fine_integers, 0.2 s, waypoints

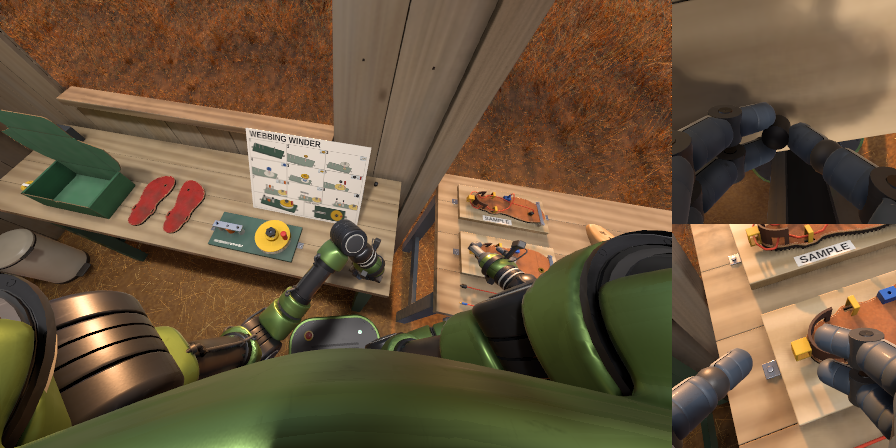R 321 -479 941, 65 -41 -64, -53 -85 0, 37, tips 0 -28 146, 12 26 147, -12 27 146. L 292 -111 847, 0 0 -100, -54 -84 0, 6, tips 0 10 145, 12 -14 146, -12 -12 147. Base. Head -4 62. Camera 96 -6 1584, 47 -3 -88, -7 -100 0
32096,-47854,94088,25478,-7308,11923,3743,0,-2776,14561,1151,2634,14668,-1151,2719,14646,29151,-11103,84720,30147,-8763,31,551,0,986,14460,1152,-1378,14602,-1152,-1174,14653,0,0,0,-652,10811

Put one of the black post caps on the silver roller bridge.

32096,-47840,94096,25466,-7297,11921,3763,0,-2782,14556,1151,2680,14619,-1151,2734,14639,31143,-6690,87069,30651,-6913,148,0,0,333,14206,1151,-775,14419,-1152,-574,14353,-4,1,1,-654,10812
